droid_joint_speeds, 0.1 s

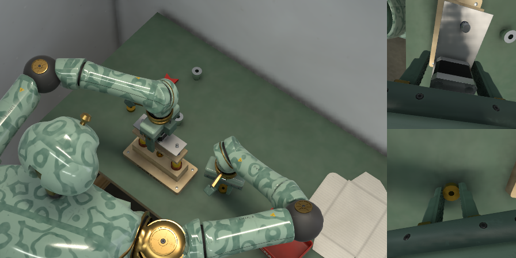R joints 108 65 -120 121 -123 81 -142, 412 -309 23, -1 -1 -100, 7 100 -1, 25. L joints 109 -7 -95 81 132 -104 10, 437 -109 157, 0 0 -100, 94 -33 0, 69. Torso joints 261. Base. Camera -310 -382 1578, 49 12 -86, 31 -95 4

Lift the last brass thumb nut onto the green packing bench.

[-0.03, 0.00, -0.01, 0.01, -0.03, -0.03, 0.04, 1.00, -0.03, -0.01, -0.01, 0.00, -0.03, 0.02, 0.00, 0.37, 0.000, 0.000, 0.000, 0.00]
